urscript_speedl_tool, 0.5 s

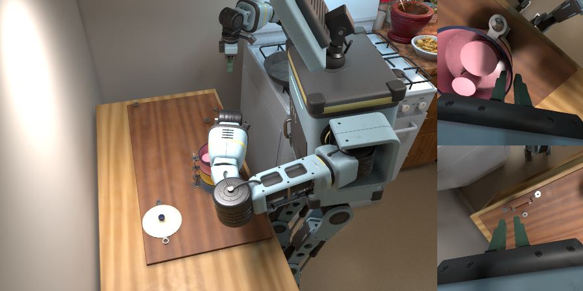R 49 836 1339, 0 100 0, 3 0 -100, 15. L 38 950 889, 0 100 0, 58 0 -81, 15. Base. Camera 1097, 0 69 72, 100 0 0

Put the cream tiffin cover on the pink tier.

speedl(in_tool([0.000, 0.000, 0.000, 0.00, 0.00, 0.00]), a=5) # right
rq_move(220) # right
speedl(in_tool([-0.009, -0.001, -0.048, 0.00, 0.00, 0.00]), a=5) # left
rq_move(164) # left
set_base([0.000, 0.000, 0.000])
